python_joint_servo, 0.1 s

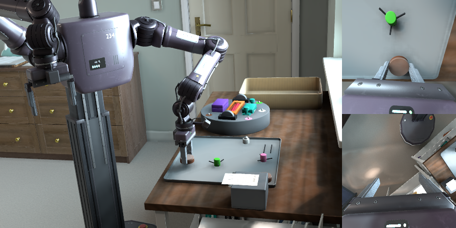R joints -9 134 22 119 -73 41 138, 399 -316 399, 0 0 -100, 0 100 0, 110. L joints 62 51 -95 112 -71 -26 0, 350 189 42, 0 0 -100, 55 -84 0, 54. Torso joints 758. Base. Camera 1628 -737 778, -78 53 -33, 58 81 -9
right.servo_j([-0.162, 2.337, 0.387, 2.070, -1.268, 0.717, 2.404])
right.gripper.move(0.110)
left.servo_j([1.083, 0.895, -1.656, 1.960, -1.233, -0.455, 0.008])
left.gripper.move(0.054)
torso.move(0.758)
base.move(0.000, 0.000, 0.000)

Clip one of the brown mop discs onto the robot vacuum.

right.servo_j([-0.161, 2.336, 0.387, 2.071, -1.268, 0.717, 2.404])
left.servo_j([1.099, 1.068, -1.628, 2.030, -1.231, -0.407, -0.046])
left.gripper.move(0.044)
